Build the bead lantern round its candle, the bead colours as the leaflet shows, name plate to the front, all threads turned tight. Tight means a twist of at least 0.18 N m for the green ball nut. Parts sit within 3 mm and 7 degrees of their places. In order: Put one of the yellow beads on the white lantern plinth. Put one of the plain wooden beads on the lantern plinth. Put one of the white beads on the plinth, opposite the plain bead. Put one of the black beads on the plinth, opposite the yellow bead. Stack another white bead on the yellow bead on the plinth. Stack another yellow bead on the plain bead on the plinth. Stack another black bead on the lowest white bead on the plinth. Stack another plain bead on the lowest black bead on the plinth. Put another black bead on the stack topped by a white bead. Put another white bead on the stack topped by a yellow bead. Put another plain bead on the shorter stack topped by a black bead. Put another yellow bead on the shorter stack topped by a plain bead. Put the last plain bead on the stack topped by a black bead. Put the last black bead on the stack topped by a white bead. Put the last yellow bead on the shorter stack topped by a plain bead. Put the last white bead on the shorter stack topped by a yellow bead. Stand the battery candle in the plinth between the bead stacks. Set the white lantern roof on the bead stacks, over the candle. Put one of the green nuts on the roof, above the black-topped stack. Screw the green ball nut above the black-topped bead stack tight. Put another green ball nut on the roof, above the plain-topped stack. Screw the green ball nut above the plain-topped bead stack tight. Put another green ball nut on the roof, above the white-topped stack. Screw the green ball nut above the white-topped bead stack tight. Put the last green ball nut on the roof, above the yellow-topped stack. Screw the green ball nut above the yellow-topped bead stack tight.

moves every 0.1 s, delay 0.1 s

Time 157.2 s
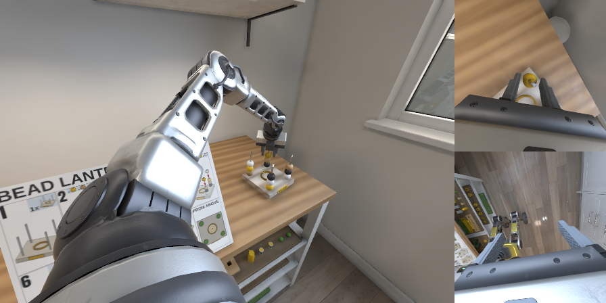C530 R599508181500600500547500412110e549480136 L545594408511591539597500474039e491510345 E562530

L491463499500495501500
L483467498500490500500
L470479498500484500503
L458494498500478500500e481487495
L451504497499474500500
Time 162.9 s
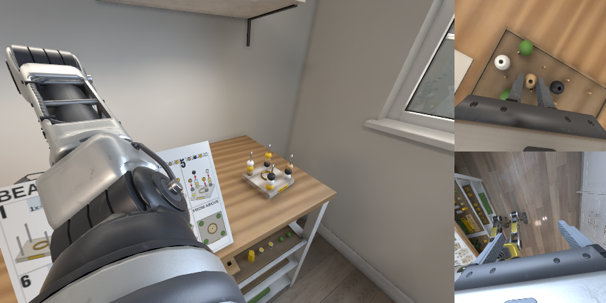C530 R599508181500600500547500412110e549480136 L370609336471591471429500570026e426506324 E562530

L504462503500502500500e507473488
L512462510499506500500e512472489
L521468519499512500500e517474493
L530479528500518500500
L536489534500521500500
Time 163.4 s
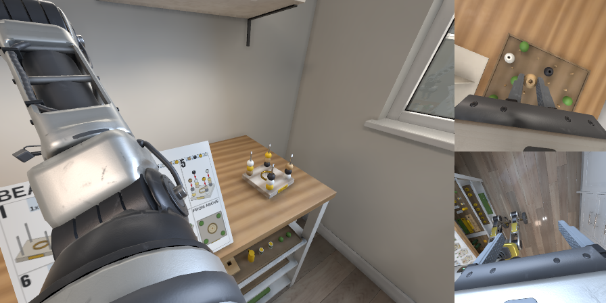C530 R599508181500600500547500412110e549480136 L379591345466591477443500582026e434492320 E562530

L539494536500523500500
L539495537500523499500
L539495537500523499500e514492502
L539495536500523499500e512494502
L539494536500523500500e512495503
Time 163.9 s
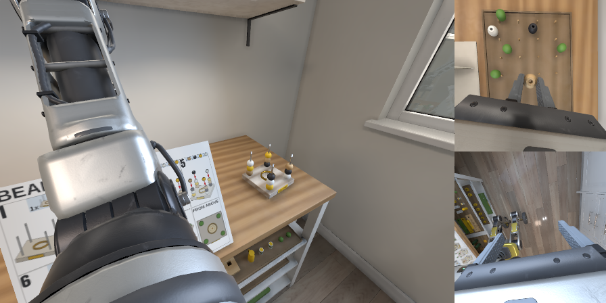C530 R599508181500600500547500412110e549480136 L400588365460591493484500599026e444486323 E562530

L539494536500523500500
L540495535501523499500
L541495534501524499500
L543494532500525500500
L545493530500526500500
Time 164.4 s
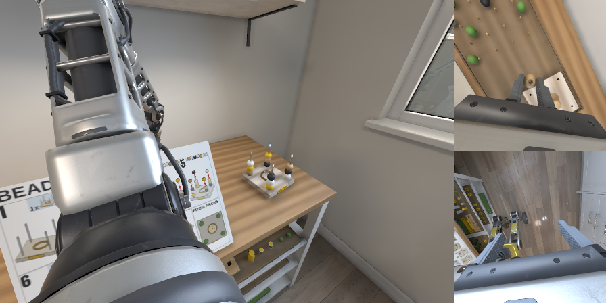C530 R599508181500600500547500412110e549480136 L423585384461591512530500595026e450485325 E562530

L547493526500526500500
L548493522500526500500
L550492519500527499500
L551492515500528499500e499499498
L552492510501528499500e498499498
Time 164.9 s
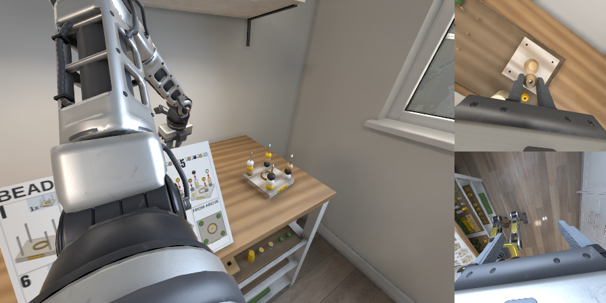C530 R599508181500600500547500412110e549480136 L448581395470591528570501572026e453484326 E562530

L553492506500528499500e498499498
L553491502500527500500e491503499
L553492497500527500500e489505500
L553492493500527499500e489507501
L552492489500526499500e489509503
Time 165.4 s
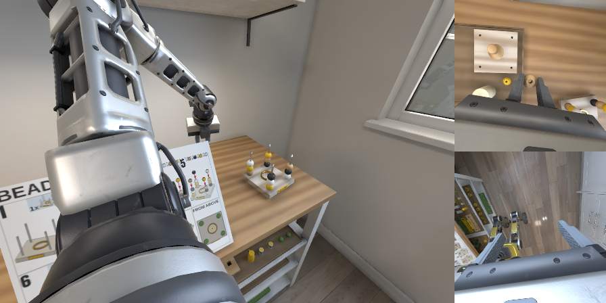C530 R599508181500600500547500412110e549480136 L480576396491591540598500521026e450486325 E562530

L551492486500525500500e494506504
L550492482500525500500
L549492479500524499500
L548492477499523499500
L548493476499523500500
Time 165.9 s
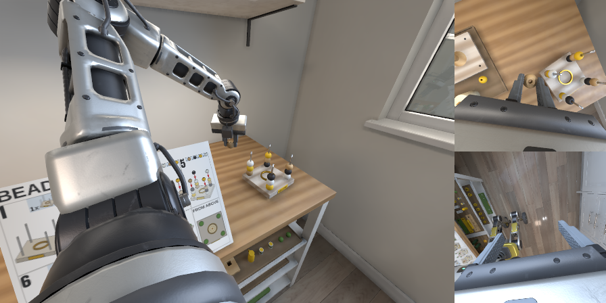C530 R599508181500600500547500412110e549480136 L505572387508591540598500479026e449488327 E562530

L548493476500523500500
L547493476500523499500
L545493477500522499500
L540497479499519500500
L533503483499515500500
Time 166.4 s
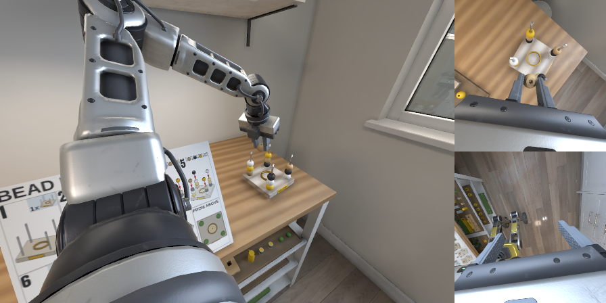C530 R599508181500600500547500412110e549480136 L531568374524591533580501440026e454490332 E562530

L522514489500511499500
L512522494500506499500
L505520498
L502513499
hold
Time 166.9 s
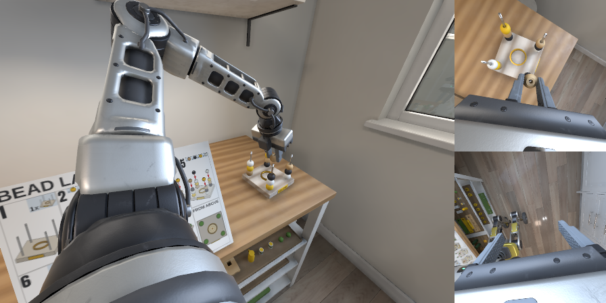C530 R599508181500600500547500412110e549480136 L540576369528591529571500429026e462493336 E562530

L499501500
hold
hold
hold
L500503501500501500500
L500507501
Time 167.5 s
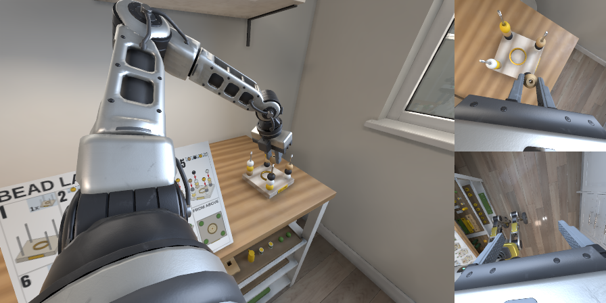C530 R599508181500600500547500412110e549480136 L540577369529591529571500429026e462493336 E562530

L500509501
L500511500
L500515500
L499519500
L499519500
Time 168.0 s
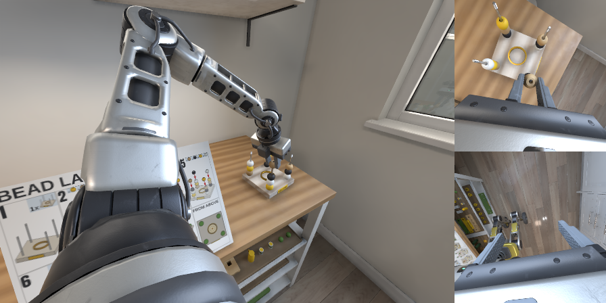C530 R599508181500600500547500412110e549480136 L540583370529592528570500429026e464495338 E562530

L500516500e509501502
L500511500
L500507500
hold
L500501500
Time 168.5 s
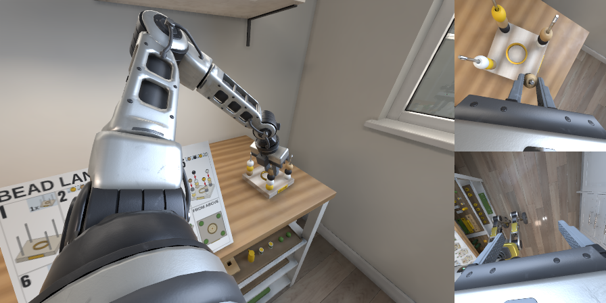C530 R599508181500600500547500412110e549480136 L540590370529591528570500429026e468496339 E562530

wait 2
L500501500500500500513
hold
L500500500
hold
L500496500
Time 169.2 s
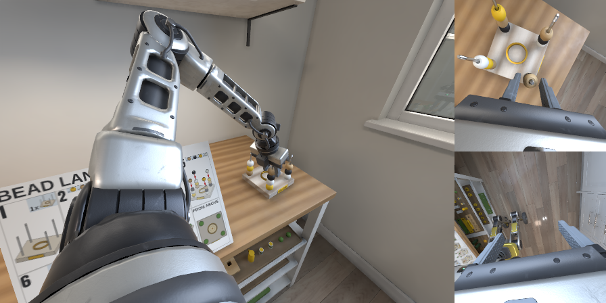C530 R599508181500600500547500412110e549480136 L540590369529591529570500429039e468496339 E562530

L500490500
L498482501500499500500
L495473503500497500500
L487474507500492500503
L477484513500485500500
